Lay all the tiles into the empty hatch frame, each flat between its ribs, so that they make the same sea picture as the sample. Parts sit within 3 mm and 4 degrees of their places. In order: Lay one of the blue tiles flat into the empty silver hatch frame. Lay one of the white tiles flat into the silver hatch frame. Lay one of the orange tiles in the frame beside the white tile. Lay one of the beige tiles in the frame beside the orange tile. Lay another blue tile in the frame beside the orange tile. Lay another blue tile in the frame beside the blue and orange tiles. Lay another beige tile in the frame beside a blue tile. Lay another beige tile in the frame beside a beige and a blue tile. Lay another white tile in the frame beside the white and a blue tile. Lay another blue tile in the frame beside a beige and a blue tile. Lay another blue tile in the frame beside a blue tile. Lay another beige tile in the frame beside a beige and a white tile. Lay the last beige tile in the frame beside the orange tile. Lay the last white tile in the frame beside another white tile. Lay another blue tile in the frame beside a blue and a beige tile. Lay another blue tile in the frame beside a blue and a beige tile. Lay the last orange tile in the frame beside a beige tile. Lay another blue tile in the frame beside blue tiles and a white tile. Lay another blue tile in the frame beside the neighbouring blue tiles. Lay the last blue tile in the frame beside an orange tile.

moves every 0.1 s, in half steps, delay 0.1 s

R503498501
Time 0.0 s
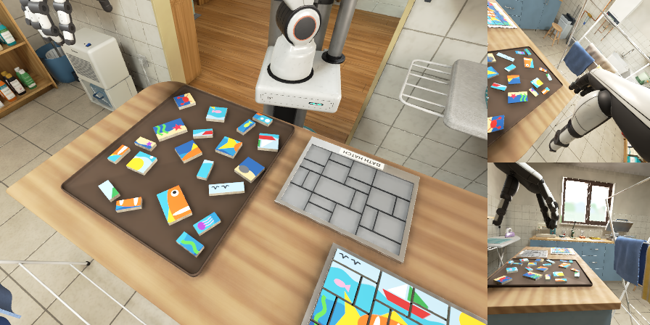C552 R414565403500600500480500402136t521485675i530648677m506649678r482650673l460647646e516510459

Ri499500500m500498500
Ri497500500m500473498r500485502l500497502
Ri494500500m501437479r501441491l502469509
Ri493500499m502424446r502417458l509424494
Rm503447440r503432425l510415454
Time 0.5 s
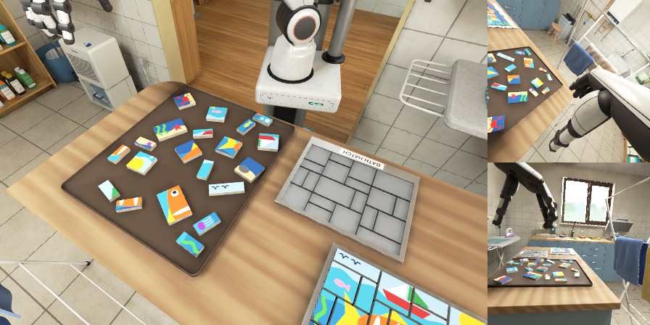C552 R414565403500600500480500402125t521485675i526648677m506614673r482623674l461636651e516510459

Rm502480459r502471436l506449436
Rl501487452
Rm500499491r501500493l500502483
Ri500501500r501500498l501502492
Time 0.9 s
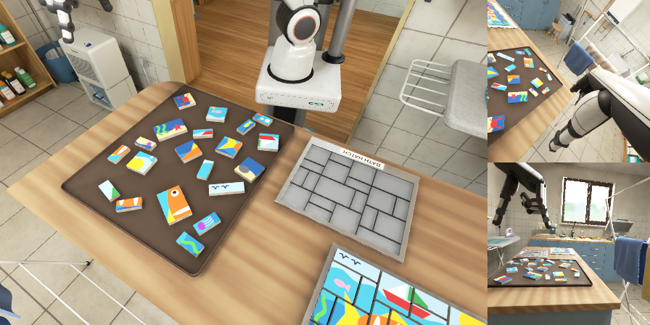C552 R414565403500600500480500402097t521484675i522643678m509562612r485557596l469554593e516510459

R505502497500502500500t500506501i500496500m500500496
R508504494500506500500t500511501i500490500
R518510486497512499500t500514501i500488500
R528518477496518500500t500513500i500489500
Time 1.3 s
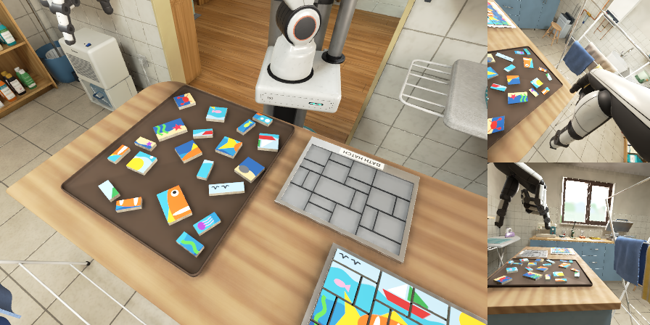C552 R414566402500600500478500403087t522491676i522637678m509562606r486557594l470556585e517509460

R536526470496524500500t500512500i500488500
R544530464495530498500t500512500i500489500
R548532462495532498500t500512500i500489500
R548532462495532498500t500511500i500488494
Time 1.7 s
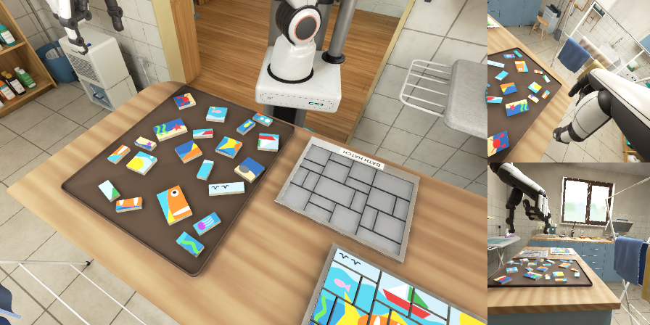C552 R421571395501600496460497408063t522507677i522621678m509562606r486557594l470556585e528506461

R544530464493530499500t500509498i500488488
R539528467496526500500t500509493i501489481
R536526470496524500500t500510485i501490485
R536526470496524500500t500507487i502490492
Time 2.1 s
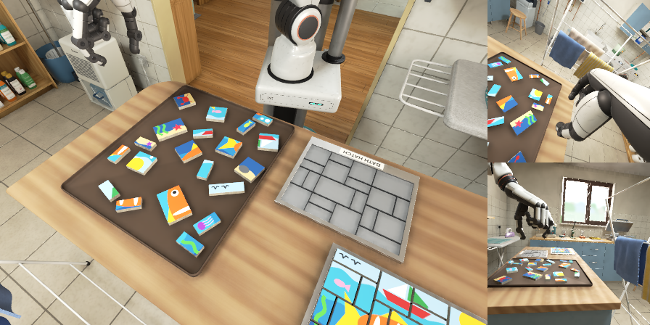C552 R431578387502600492441495420040t522521674i522604665m509562606r486557594l470556585e539505464

R533522472497522499500t500504491i501497498
R530520476497520499500t502507491i501496499
R527520477497520499500t501507496i500499499
R525518478497518499500t500505501i501493498m500500498r499501498l500500498
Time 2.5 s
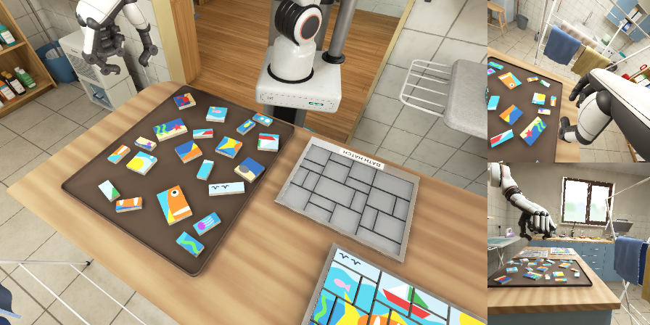C552 R437583381501599490429494430028t522529660i524597657m509562606r486557594l470556585e545504466

R525516478497516499500t500498499i500499500m500500499r499500500l500499500
R524516481497516499500t501500497m500500501
R522516482499514498500t501501497m500500501l500500501
R522516482499514498500t501504499
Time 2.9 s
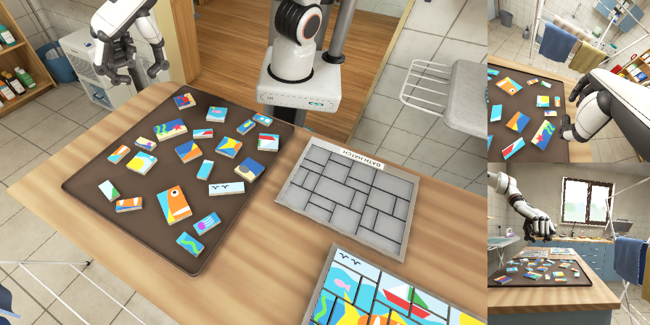C552 R443588376500599487419493442022t523534656i524594656m509562605r486557594l470555584e547504468

R522516482499514498500t501507498i501495498m500500498r500501498l501501499
R520514483499514498500t500503500i499500500m500500501r500501500l501500500
R519514484497514499500m500500501
R520516483497514499500i499503501m500500501
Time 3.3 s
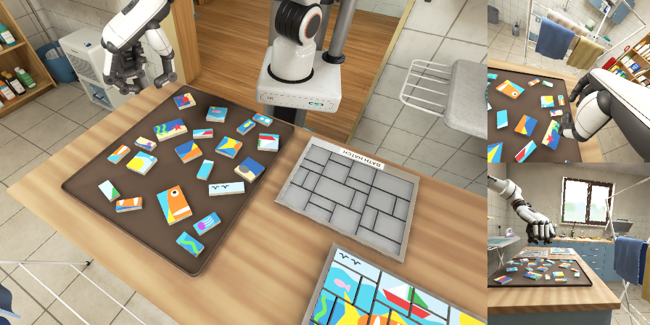C552 R447591372500599487413494450016t524539654i525592655m509562604r486557593l470556584e547504468

R522516482499516498500
R522516482499516498500
R523518479499516498500
R525518478499518498500
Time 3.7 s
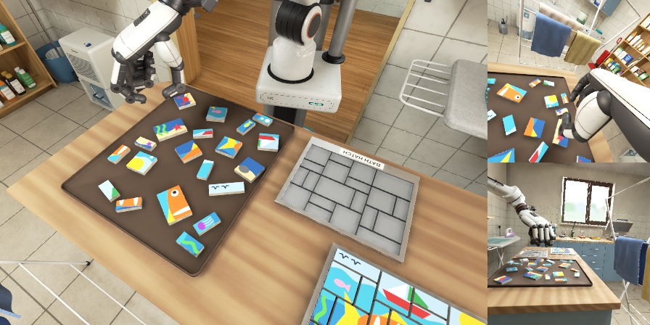C552 R452595367500599485408494462018t524539655i524595656m509562606r486557594l470556585e547504468

R527520477499518498500
R528522477499520498500
R532524475498522496500
R535524471498524496500
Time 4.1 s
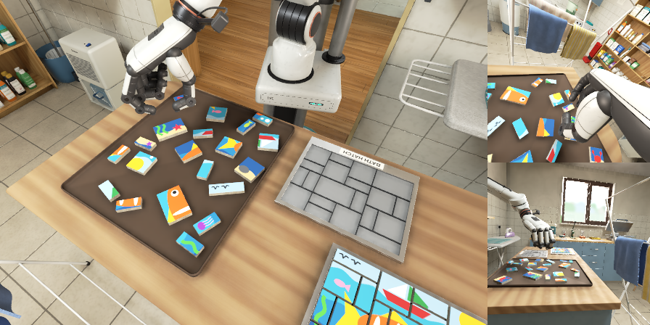C552 R457599363499599485404495474018t524539655i524595656m509562606r486557594l470556585e544504465

R536528466499526498500
R543534460498530496500
R548540458498534496500
R550548457498536496500
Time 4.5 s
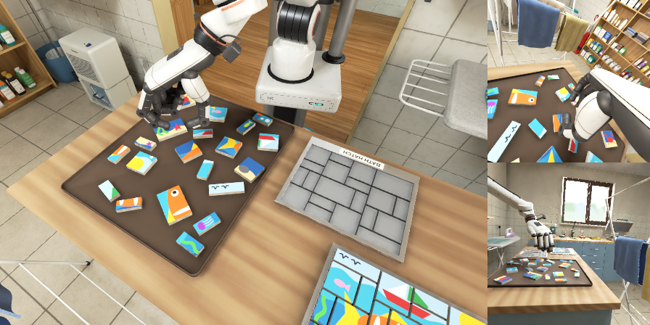C552 R465605356497599484400496494018t524539655i524595656m509562606r486557594l470556585e541505458

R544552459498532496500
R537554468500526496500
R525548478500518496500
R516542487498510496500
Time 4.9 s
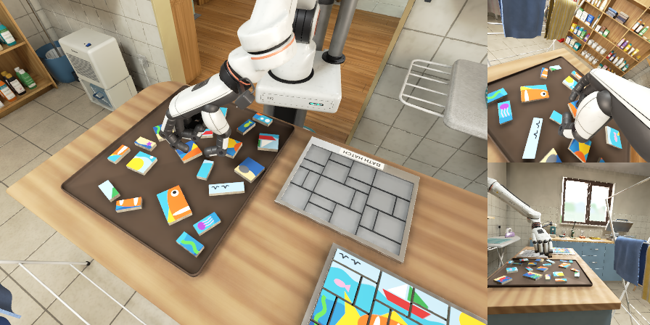C552 R475616346495598483402498520018t524539655i524595656m509562606r486557594l470556585e538508442

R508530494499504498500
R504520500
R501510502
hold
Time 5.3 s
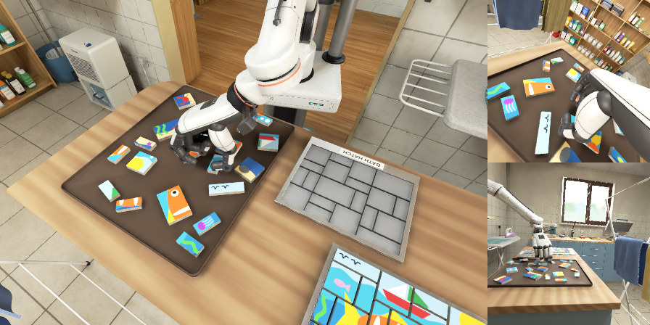C552 R478625343495599484404500527018t524539655i524595656m509562606r486557594l470556585e537510436

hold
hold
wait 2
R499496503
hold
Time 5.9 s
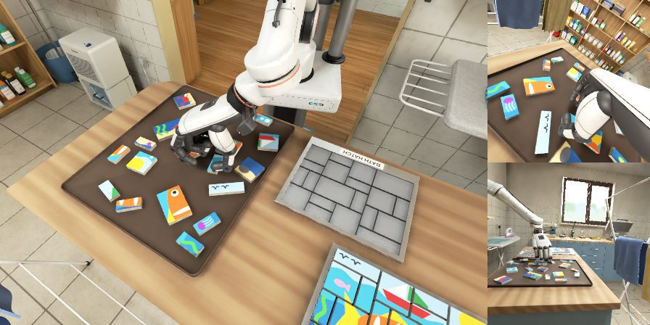C552 R478626343495599483404500527018t524539655i524595656m509562606r486557594l470556585e537510436

hold
R500496504
R499486512500502500500
R500474522500504500500
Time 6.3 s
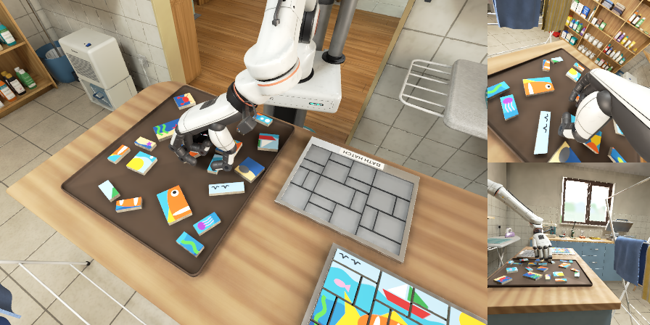C552 R478625344495599484404500527018t524539655i524595656m509562606r486557594l470556585e537510436

R498460541500508500500
R498450562500512500500
R499444581500514500500
R498444589500516500500
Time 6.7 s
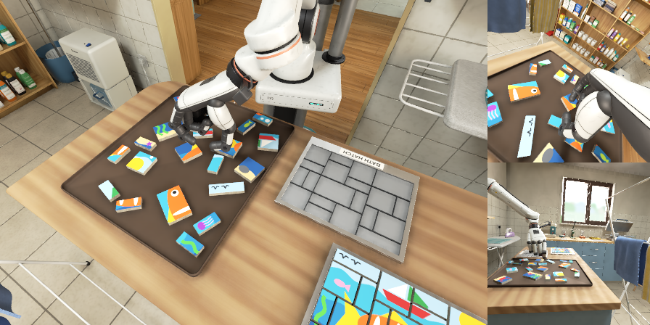C552 R477616354494598483406500534018t524539655i524595656m509562606r486557594l470556585e539507445

R498448584500516500500
R500458570502512499500
R499472550503508501500
R498484528503506501500
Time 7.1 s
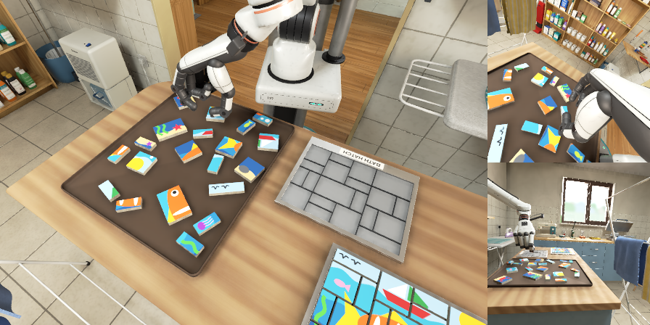C552 R477605371492598483410501543018t524539655i524595656m509562606r486557594l470556585e544504462

R499494512
R499498503
hold
hold
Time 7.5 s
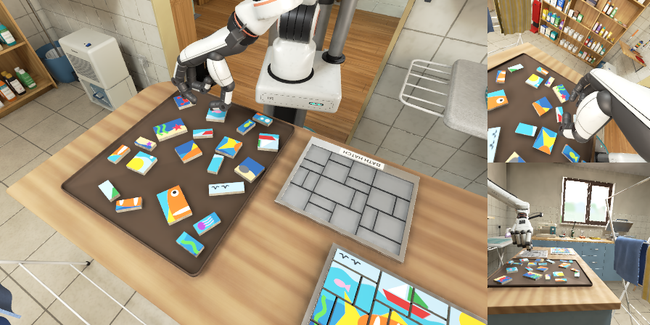C552 R477604374492598484411500545018t524539655i524595656m509562606r486557594l470556585e545504465

hold
hold
R502504495500498500500
R505512484500496500500
R508524467500494500500
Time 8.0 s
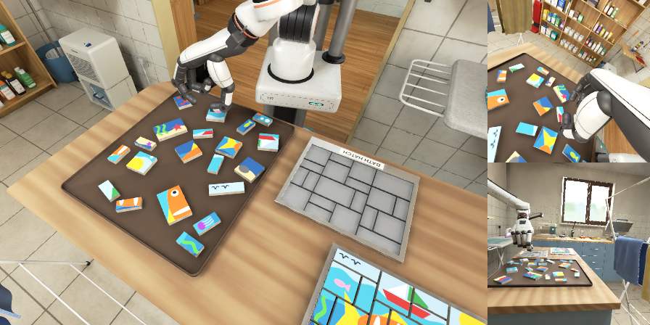C552 R477605372492598484410500544018t524539655i524595656m509562606r486557594l470556585e544504465

R511536452500490500500
R515546436500486500500
R518552430499486498500
R517552433497486499500
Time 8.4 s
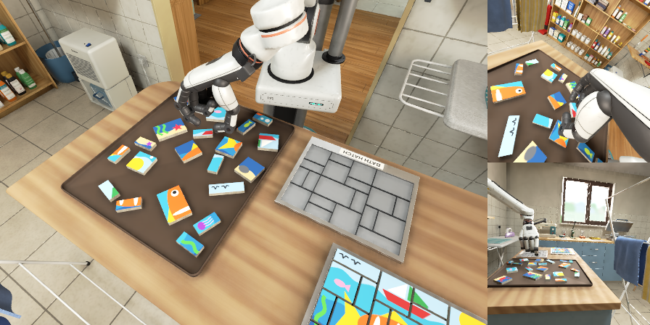C552 R480614361493599484407500536018t524539655i524595656m509562606r486557594l470556585e542505455

R515546445498488501500
R510536463497492499500
R505526479497494499500
R501516493
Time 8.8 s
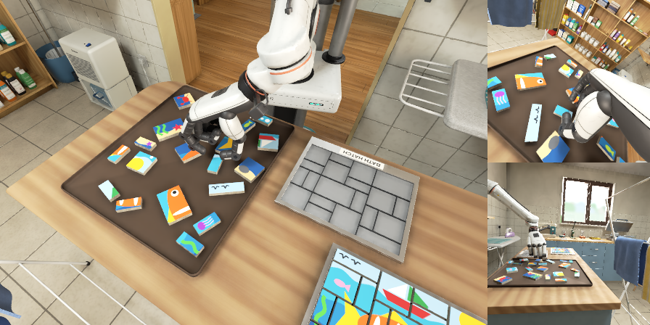C552 R483624350495599484404500529018t524539655i524595656m509562606r486557594l470556585e540508442

R500510500
hold
hold
R500498500
hold
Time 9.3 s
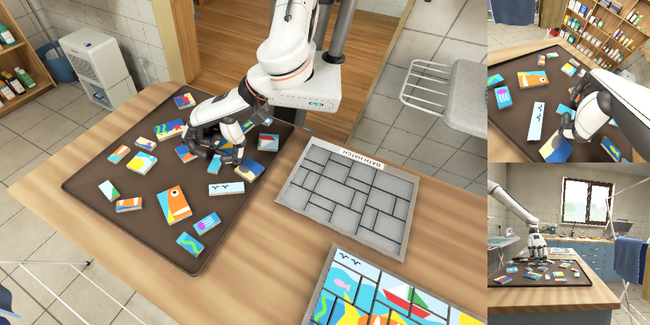C552 R483626349495598483404500528018t524539655i524595656m509562606r486557594l470556585e539508441

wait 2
R499500503
R499504503500502500500
R501508502
R500510500
R500510500
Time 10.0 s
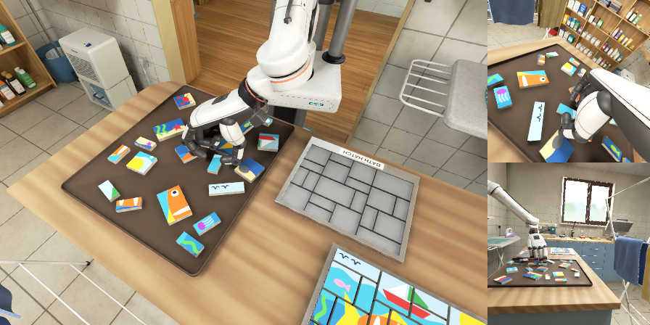C552 R483627349495598483404500529018t524539655i524595656m509562606r486557594l470556585e539509440

R499510503
R499510503
R499508503
R501504502
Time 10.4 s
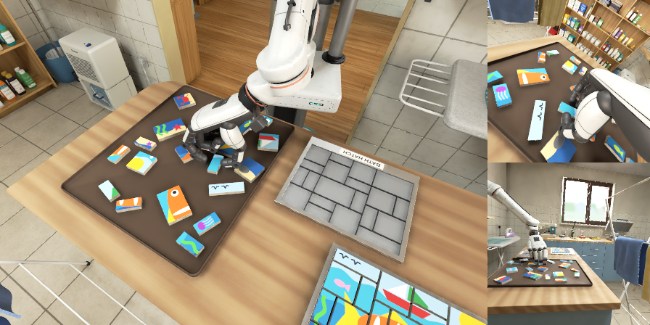C552 R483629349495598483404500529018t524539655i524595656m509562606r486557594l470556585e539509438

R501504502
R500504500
R500504500
R500504500
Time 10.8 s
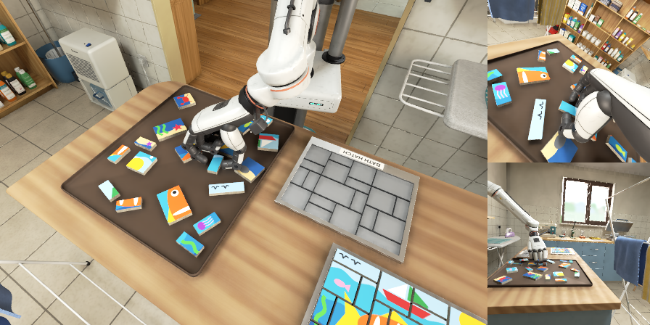C552 R483631349495598483404500529018t524539655i524595656m509562606r486557594l470556585e539509437

R499504503
R499504503
R501498502
hold
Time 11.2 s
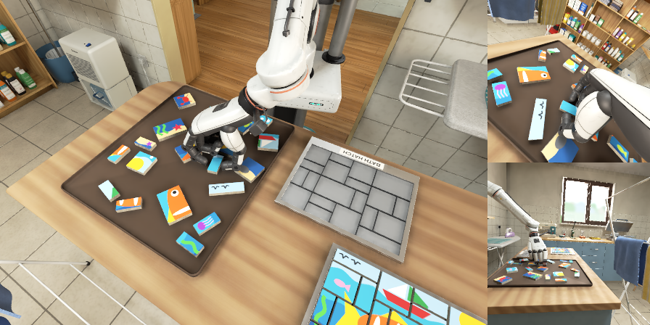C552 R483631348495598483404500529018t524539655i524595656m509562606r486557594l470556585e539510437

hold
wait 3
R499500503
hold
hold
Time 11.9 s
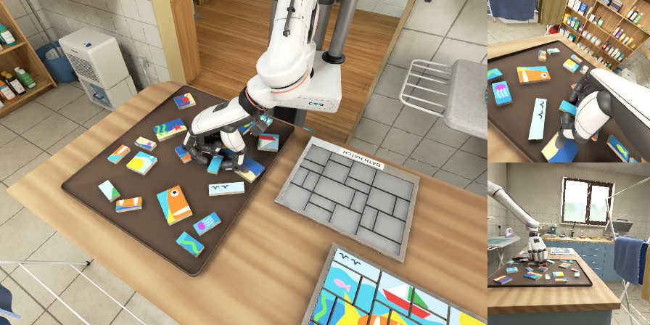C552 R483631349495598483404500529018t524539655i524595656m509562606r486557594l470556585e539510437

hold
R499498503
R499494503
hold
R500494500
Rt500504500i500497500
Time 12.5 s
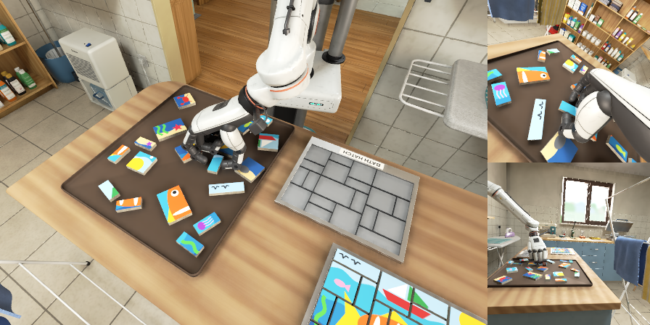C552 R483631349495598483404500529018t524539655i524595656m509562606r486557594l470556585e539509438

Rt500510500i501492500
Rt500512500i501488500
Rt500499499i500499499r500500499
Rt501500498i501499498m500500497r500500497l500500498
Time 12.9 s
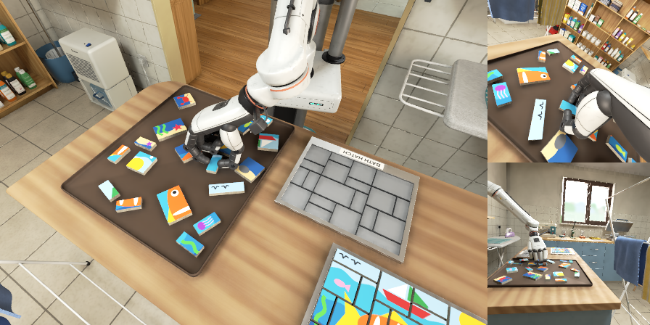C552 R483630349495598483404500529006t524547655i525588657m509561605r486557594l470556585e539509438

Rt501504497i501496497m500499495r500500496l501500496
Rt501508497i501492497m500500495r500500496
Rm500500495r500500496l501501496
Rt501508497i501492497m500500495r500500496l501501496
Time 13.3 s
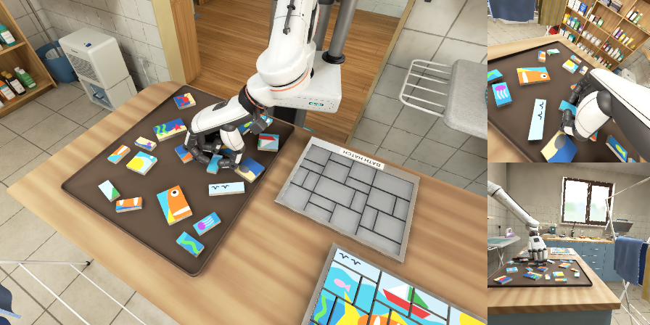C552 R483630349495598483404500529006t524547654i525587655m509561600r486557590l470556581e539509438

Rm500500496r500501496
Rm500500496r500501496l500501497
Rm500500496r500501496l500501497
Rm500500496r500501496l500501497
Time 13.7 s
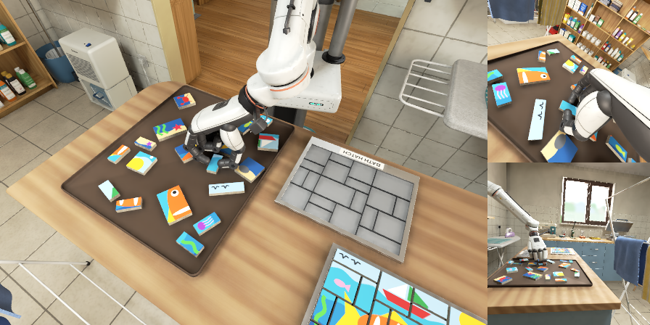C552 R483630349495598483404500529006t525547654i525587656m509561594r486558585l470557576e539509438

hold
Rm500502498r499501497l500501498
hold
Rm500502498r499502498
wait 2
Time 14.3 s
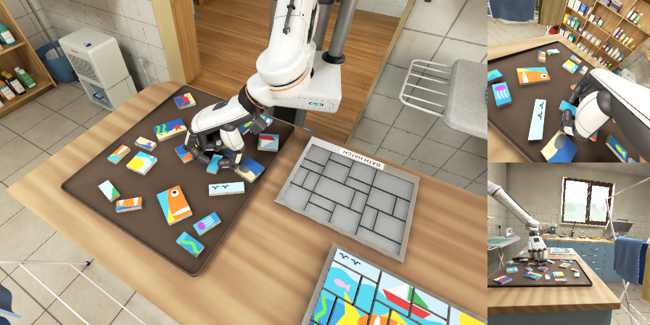C552 R483630349495598483404500529007t525547654i525587656m509564589r485559580l469559573e539509438

R500486500
R500472500
R506466499498494501500
R514468497500486500500
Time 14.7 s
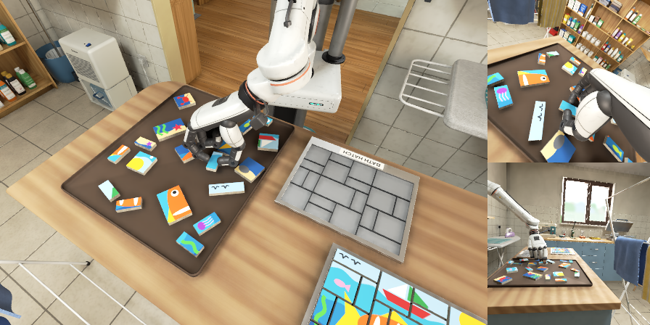C552 R483627348495598483404500529007t525547654i525587656m509564589r485560580l469559573e539509439

R527474491500474500500
R539480485500460500500
R554486479500446500500
R562492477499438498500
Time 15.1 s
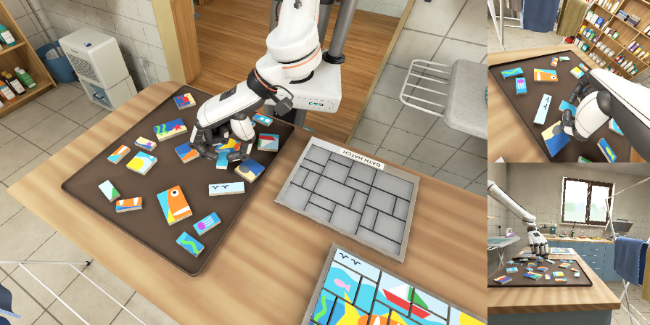C552 R491622345499598483400499504007t525547654i525587656m509564589r485560580l469559573e541507446

R564498476499436498500
R565498474499434498500
R563498475499438498500
R558498477496442497500
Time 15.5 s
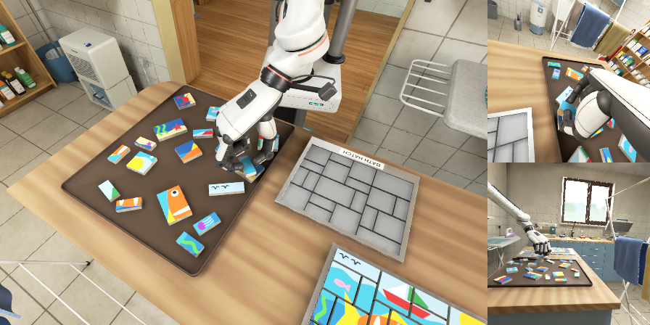C552 R505621339507599485410499456007t525547654i525587656m509564589r485560580l469559573e543505455

R548498480496448497500
R540496482498458496500
R536498486498464496500
R531498486499468498500
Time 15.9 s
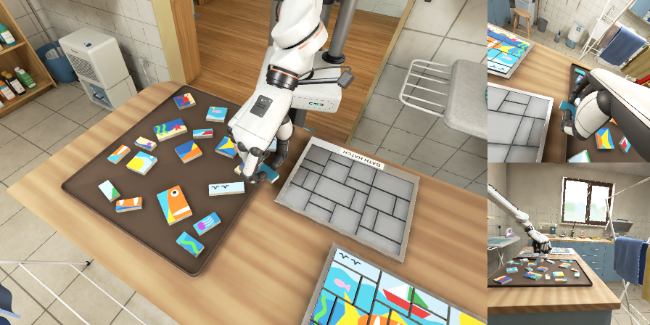C552 R516621335512599488432500427007t525547654i525587656m509564589r485560580l469559573e543505457

R526498489499472498500
R524498490499476498500
R521498489496478497500
R521498489496478497500
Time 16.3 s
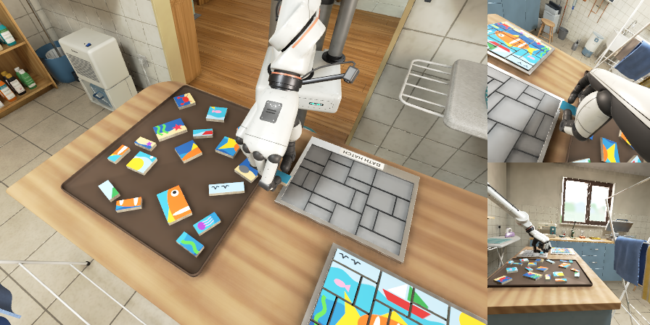C552 R522621333514599491447500415007t525547654i525587656m509564589r485560580l469559573e543505456

R521500492499478498500
R521500492499480498500
R521500492499480498500
R522498491501478497500
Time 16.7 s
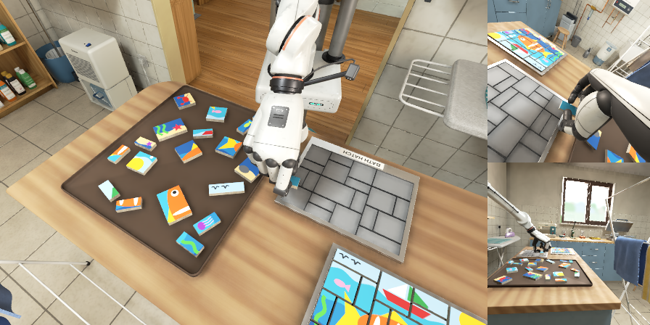C552 R527621331516599493462499408007t525547654i525587656m509564589r485560580l469559573e543505454

R524498490501476497500
R527498491499474498500
R530500489499472498500
R533498485499468498500
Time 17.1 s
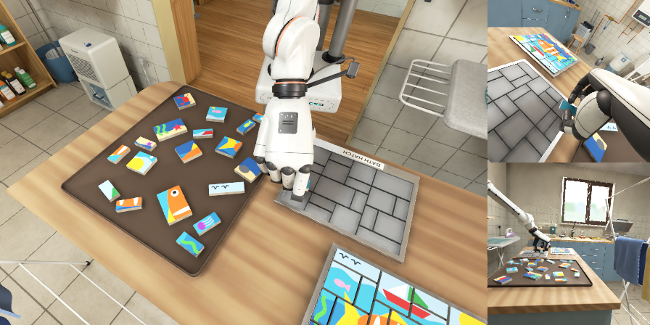C552 R533621328516599497482500402007t525547654i525587656m509564589r485560580l469559573e542506451

R539498485501464497500
R545496482501460497500
R550498479501452497500
R555498476498446496500
